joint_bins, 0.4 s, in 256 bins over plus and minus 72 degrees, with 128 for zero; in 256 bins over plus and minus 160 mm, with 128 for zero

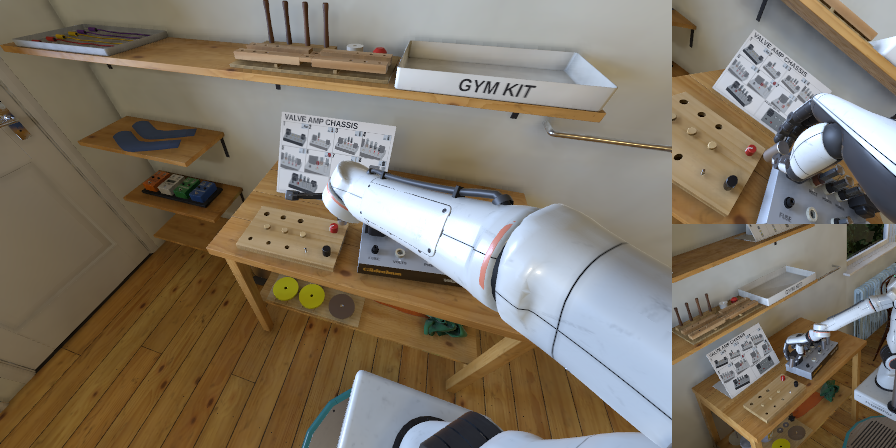R joints -44 -8 124 -61 33 65, 506 328 185, 20 9 -98, 96 17 21, 19, tips 22 45 176, 34 85 178, 9 86 178, -14 60 80, -31 59 73. Torso joints 434. Base. Head 19 47. Camera 16 183 680, 64 22 -73, 32 -95 0

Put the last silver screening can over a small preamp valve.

151 110 138 168 116 78 7 128 128 128 128 128 128 128 128 128 128 128 128 128 128 128 128 128 128 128 128 128
